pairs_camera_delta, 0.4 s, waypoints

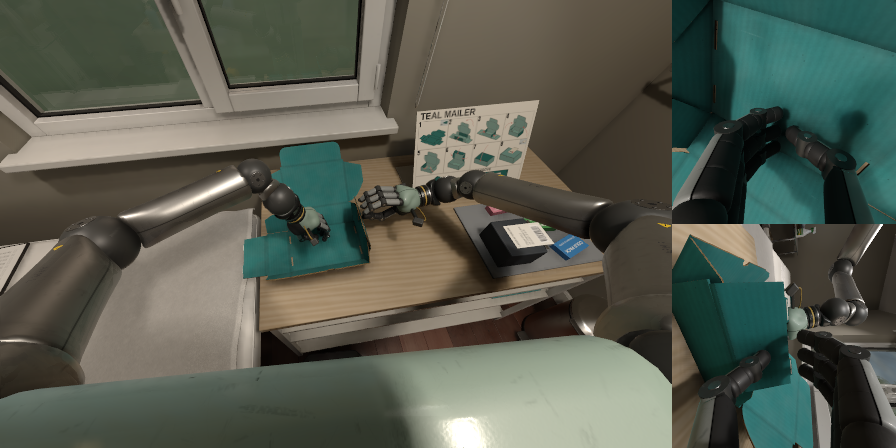R 89 -39 676, -97 25 2, -16 -54 -83, 31, tips 0 -25 145, 23 23 147, 0 23 147, -23 24 147. L -58 34 764, 33 40 85, -84 54 8, 4, tips 0 11 144, 23 -10 147, 0 -11 147, -23 -10 147. Base. Head -5 55. Camera 670, 0 -57 -82

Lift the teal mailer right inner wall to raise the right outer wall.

R: position x=+18 y=-15 z=-21 rotation rx=+0.9 ry=+5.4 rz=-3.7 grip=-15 thumb thumb_x=+0 thumb_y=+9 thumb_z=+0 index index_x=+0 index_y=-9 index_z=+0 middle middle_x=+0 middle_y=-9 middle_z=+0 ring ring_x=+0 ring_y=-9 ring_z=+0 | L: position x=+1 y=+3 z=+2 rotation rx=-0.2 ry=+0.1 rz=-0.2 grip=+11 thumb thumb_x=+0 thumb_y=+11 thumb_z=+5 index index_x=+0 index_y=+0 index_z=+0 middle middle_x=+0 middle_y=+0 middle_z=+0 ring ring_x=+0 ring_y=+0 ring_z=+0 | base forward=+0 left=+0 turn_left=+0.0 | head pan=+0.1 tilt=+0.0
